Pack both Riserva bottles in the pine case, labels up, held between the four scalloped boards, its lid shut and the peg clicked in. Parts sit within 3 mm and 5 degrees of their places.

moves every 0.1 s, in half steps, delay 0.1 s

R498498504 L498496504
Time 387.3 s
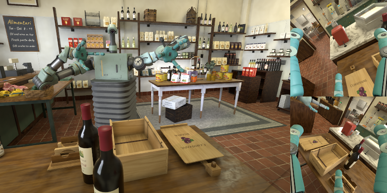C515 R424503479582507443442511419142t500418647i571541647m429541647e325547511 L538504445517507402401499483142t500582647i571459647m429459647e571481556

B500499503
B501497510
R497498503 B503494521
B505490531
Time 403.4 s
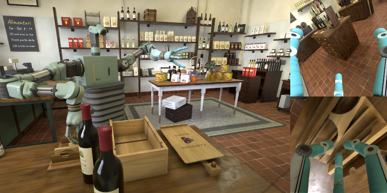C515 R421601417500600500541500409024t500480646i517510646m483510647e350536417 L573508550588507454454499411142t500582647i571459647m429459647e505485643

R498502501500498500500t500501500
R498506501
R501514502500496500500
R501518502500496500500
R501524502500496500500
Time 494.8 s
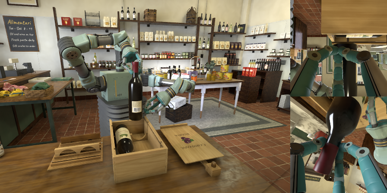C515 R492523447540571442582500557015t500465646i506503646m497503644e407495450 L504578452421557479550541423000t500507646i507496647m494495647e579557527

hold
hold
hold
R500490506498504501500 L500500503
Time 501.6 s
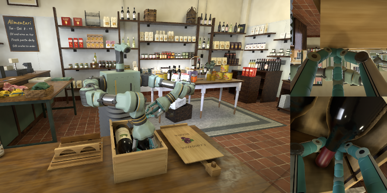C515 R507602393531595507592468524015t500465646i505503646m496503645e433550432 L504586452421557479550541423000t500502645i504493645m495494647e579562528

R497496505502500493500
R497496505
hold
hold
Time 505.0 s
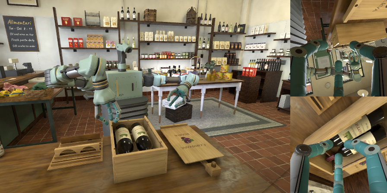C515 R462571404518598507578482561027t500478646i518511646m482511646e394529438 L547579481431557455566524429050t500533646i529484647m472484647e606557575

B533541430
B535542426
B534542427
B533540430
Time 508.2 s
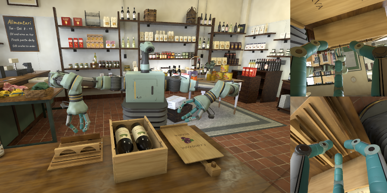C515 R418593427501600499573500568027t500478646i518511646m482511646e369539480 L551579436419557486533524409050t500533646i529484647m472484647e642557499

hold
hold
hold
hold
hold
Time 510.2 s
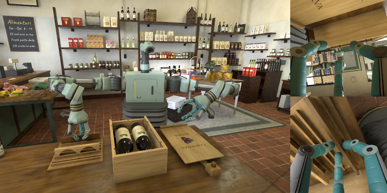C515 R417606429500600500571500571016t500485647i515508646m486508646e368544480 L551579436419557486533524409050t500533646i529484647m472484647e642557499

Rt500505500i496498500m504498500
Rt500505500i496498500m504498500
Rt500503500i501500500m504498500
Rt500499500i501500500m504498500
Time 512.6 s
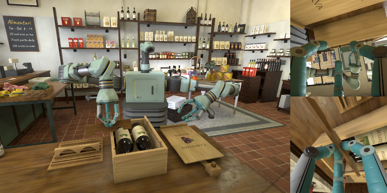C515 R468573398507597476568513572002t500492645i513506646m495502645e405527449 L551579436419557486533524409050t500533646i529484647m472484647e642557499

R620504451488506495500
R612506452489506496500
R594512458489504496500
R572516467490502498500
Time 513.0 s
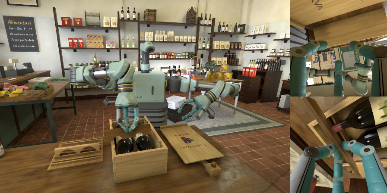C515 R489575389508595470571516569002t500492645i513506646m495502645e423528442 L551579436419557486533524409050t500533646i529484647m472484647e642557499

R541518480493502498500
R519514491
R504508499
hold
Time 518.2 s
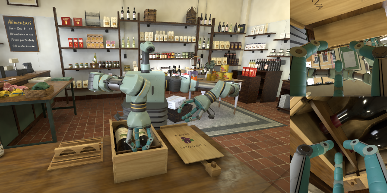C515 R493585384502600491569506572029t500477647i520511647m480511647e441532438 L551579436419557486533524409050t500533646i529484647m472484647e642557499

R420442533499460493500
R397456540499450490500
R381468543498446489500
R375482542494446487500
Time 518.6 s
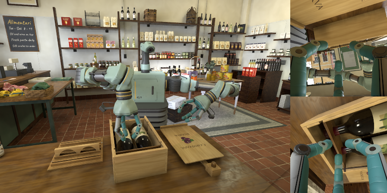C515 R478578390509599491549504587031t500477647i521512647m480512647e421528442 L551579436419557486533524409050t500533646i529484647m472484647e642557499

R374492541488450486500
R375506540484456488500
R377520536483460493500
R380530536487462501500
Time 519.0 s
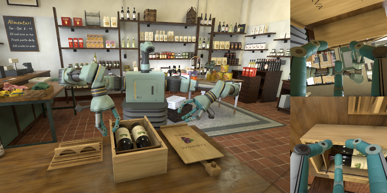C515 R454580397520597486520510597031t500477647i521512647m480512647e396532453 L551579436419557486533524409050t500533646i529484647m472484647e642557499

R383538533492460509500
R387544535500458518500
R390548535507456523500
R400546534512458526500
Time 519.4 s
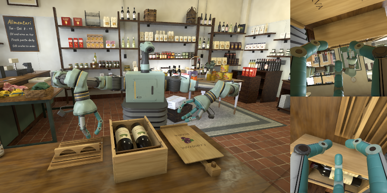C515 R437587402514598489497512599031t500477647i521512647m480512647e383535463 L551579436419557486533524409050t500533646i529484647m472484647e642557499

R411540532514462528500
R433530527513470524500
R455520518509478516500
R475510511505488509500
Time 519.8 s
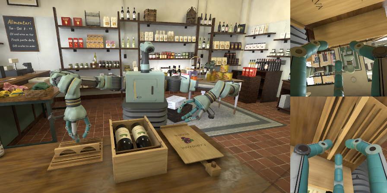C515 R424593407502600498476502597031t500477647i521512647m480512647e381534465 L551579436419557486533524409050t500533646i529484647m472484647e642557499

hold
R497498503
hold
hold
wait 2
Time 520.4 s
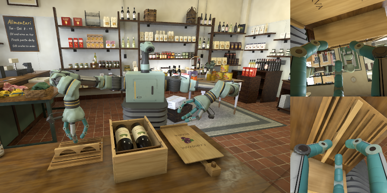C515 R422594407500600499474501597031t500477647i521512647m480512647e381534466 L551579436419557486533524409050t500533646i529484647m472484647e642557499

R501498502
hold
R501498502
R501498502
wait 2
R500504503
R500512503
R498526504
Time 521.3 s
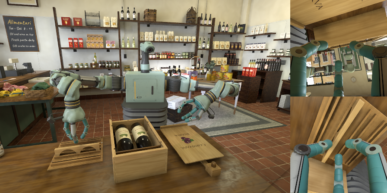C515 R423595407500600499474501597031t500477647i521512647m480512647e381534465 L551579436419557486533524409050t500533646i529484647m472484647e642557499

R497538503
R497544503503500500500
R500542503t500504500i496498500m504498500
R500532503t500505500i495497500m505497500
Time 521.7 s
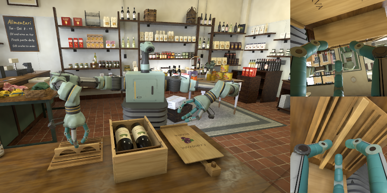C515 R423603408500600500474500597027t500479647i519511647m481511647e381538464 L551579436419557486533524409050t500533646i529484647m472484647e642557499

R500520503t500505500
R500510503t500505500i495497500m505497500
Rt500505500i495497500m505497500
Rt500500499i495497500m505497500
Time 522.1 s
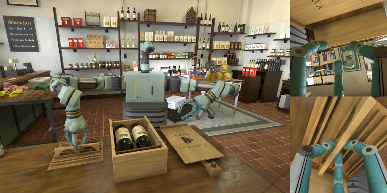C515 R423605408500600500474500597017t500483647i514509647m486509647e381540464 L551579436419557486533524409050t500533646i529484647m472484647e642557499

Rt500499499i495496499m500499499
R498498501i494496499
Ri497498499
Rt500506497i494496496m509495496
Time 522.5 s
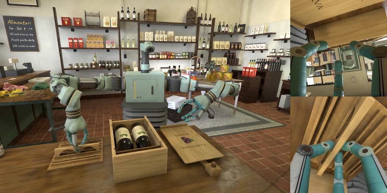C515 R423605408500600500474500597015t500481647i509507647m487508646e381540464 L551579436419557486533524409050t500533646i529484647m472484647e642557499

Rt500512495i488492492m516491492
R500490503t500516492i484489488m519489489
R500480503t500516492i488489490m512490492
R500458503i489489491m510490493
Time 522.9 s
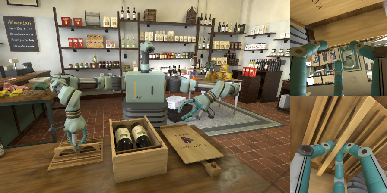C515 R423604408500600500474500597006t500483646i506505644m494505644e381539464 L551579436419557486533524409050t500533646i529484647m472484647e642557499

R503438503t500515493m509490493
R510414502497496500500i490489492
R522400504496492498500i486490490m513491491
R540394510493488498500
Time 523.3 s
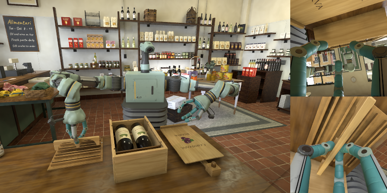C515 R424591408500600499472501596006t500483646i506505644m494505644e382533465 L551579436419557486533524409050t500533646i529484647m472484647e642557499

R557398517492488497500
R573412529489490496500
R587426539489492496500
R594446550489498496500
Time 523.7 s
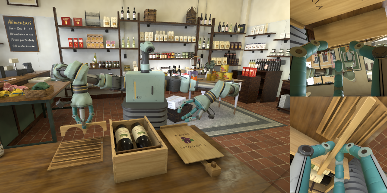C515 R438574412503600492466508594006t500483646i506506644m494506644e385525465 L551579436419557486533524409050t500533646i529484647m472484647e642557499

R601462558490504495500
R602478565490510495500
R604490568490514495500
R606500570490514495500
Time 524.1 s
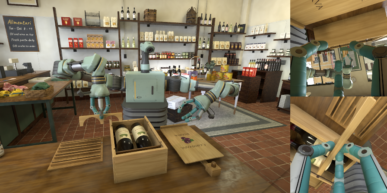C515 R454571421504599486471514595006t500483646i506506644m494506644e390522462 L551579436419557486533524409050t500533646i529484647m472484647e642557499

R606506570490512495500
R603512567489508496500
R597516559489504496500
R580520547489500496500
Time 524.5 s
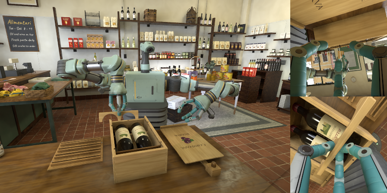C515 R473573432505598479476521595006t500483646i506506644m494506644e401521454 L551579436419557486533524409050t500533646i529484647m472484647e642557499

R560522535492498497500
R534522521495498497500
R515516511
R504508505
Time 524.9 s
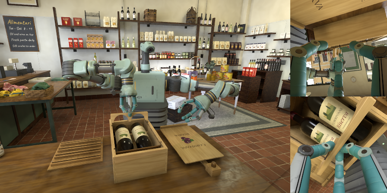C515 R481577436506597476476525594006t500483646i506506644m494506644e407522450 L551579436419557486533524409050t500533646i529484647m472484647e642557499

hold
hold
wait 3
R496498501
hold
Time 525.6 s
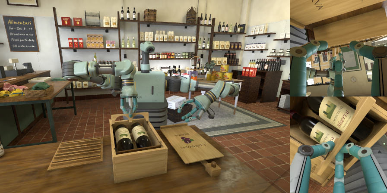C515 R481577436506597476476525594006t500483646i506506644m494506644e407522450 L551579436419557486533524409050t500533646i529484647m472484647e642557499

hold
R497498503
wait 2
R497500503497498497500
R498500504493498495500
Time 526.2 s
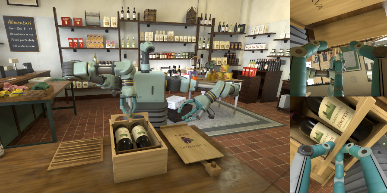C515 R481577436506597476476525594006t500483646i506506644m494506644e407522450 L551579436419557486533524409050t500533646i529484647m472484647e642557499

R497502505492498494500
R497502505492498494500
R497504503493498495500
R497508503
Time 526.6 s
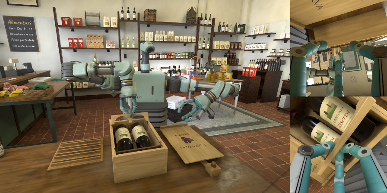C515 R481578437510595472475530592006t500483646i506506644m494506644e405524450 L551579436419557486533524409050t500533646i529484647m472484647e642557499

R497508503
R498508504
R498506507503500500500
R497504508507500502500
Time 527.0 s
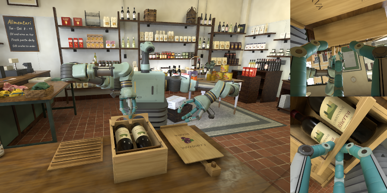C515 R481580437511595470475531592006t500483646i506506644m494506644e405525450 L551579436419557486533524409050t500533646i529484647m472484647e642557499

R497500503517500504500
R499498496525500507500
R502498490531500508500
R504500489531500508500
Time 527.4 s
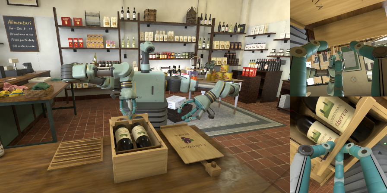C515 R481580437508598481474521594006t500483646i506506644m494506644e406525449 L551579436419557486533524409050t500533646i529484647m472484647e642557499

R502502490524500506500
R500504494517500504500
hold
Rt500514493
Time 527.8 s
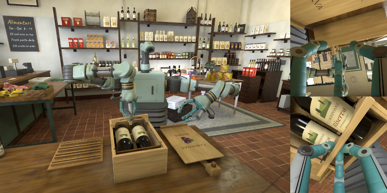C515 R481581435505600495474506596006t500483646i506506644m494506644e409526448 L551579436419557486533524409050t500533646i529484647m472484647e642557499

hold
hold
R500494500
R500488500
R500480503497500500500
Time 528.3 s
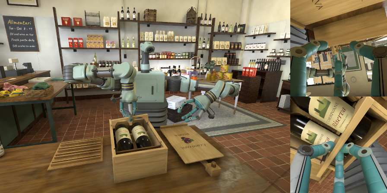C515 R481581435504600495474506596006t500483646i506506644m494506644e409526448 L551579436419557486533524409050t500533646i529484647m472484647e642557499

R498474504493500501500
R498474507487500501500
R498478507479502500500
R498486510473502500500
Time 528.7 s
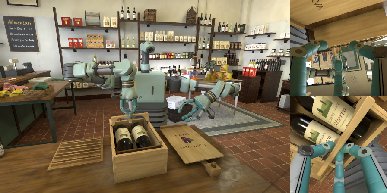C515 R481577436504599489474512596006t500483646i506506644m494506644e409522449 L551579436419557486533524409050t500533646i529484647m472484647e642557499

R498494510469502501500
R498502510473502500500
R499506508477500498500
R500508506486500499500
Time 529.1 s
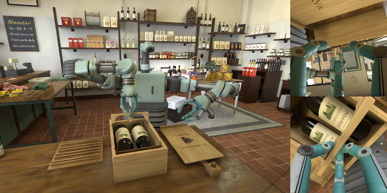C515 R481577436504596474475526593006t500483646i506506644m494506644e409520450 L551579436419557486533524409050t500533646i529484647m472484647e642557499

R498506504
R498504501
hold
hold
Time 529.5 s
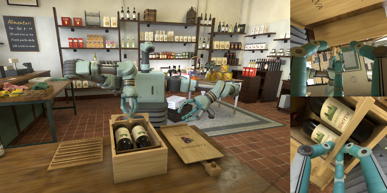C515 R481578436504595469475530592006t500483646i506506644m494506644e409521449 L551579436419557486533524409050t500533646i529484647m472484647e642557499

hold
R495502504500500494500
R494506505501500492500
R494508505501500492500
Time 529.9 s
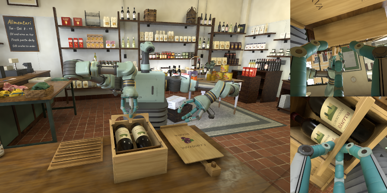C515 R481579437507595470476531592006t500483646i506506644m494506644e408522450 L551579436419557486533524409050t500533646i529484647m472484647e642557499

R494508505
R497506505502500499500
R498502507506500500500
R498500501517500504500
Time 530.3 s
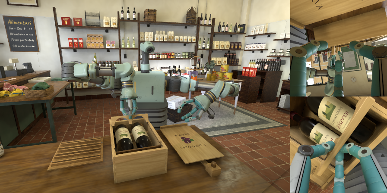C515 R481580437507596472476529593006t500483646i506506644m494506644e407524450 L551579436419557486533524409050t500533646i529484647m472484647e642557499

R499496496527500506500
R502498490531500508500
R502500490531498508500
R501504492524500506500
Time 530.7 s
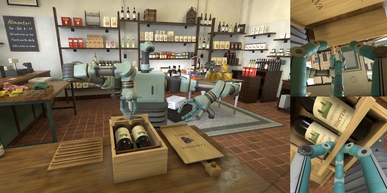C515 R481580436504599487475513596006t500483646i506506644m494506644e409524448 L551579436419557486533524409050t500533646i529484647m472484647e642557499

R500504494517500504500
R499504498
hold
hold
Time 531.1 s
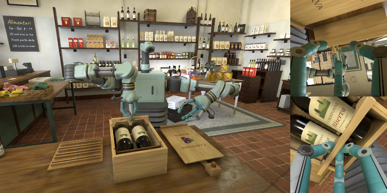C515 R481581435502600495475505597006t500483646i506505644m494506644e411525447 L551579436419557486533524409050t500533646i529484647m472484647e642557499

hold
R498502501
R498510501
R498522501
R498534501
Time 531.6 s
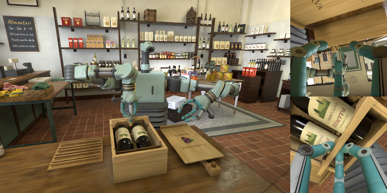C515 R481584435502600495475506597006t500483646i506506644m494506644e411526447 L551579436419557486533524409050t500533646i529484647m472484647e642557499

R498542501
R498546501502500499500
R498540501
R498532501
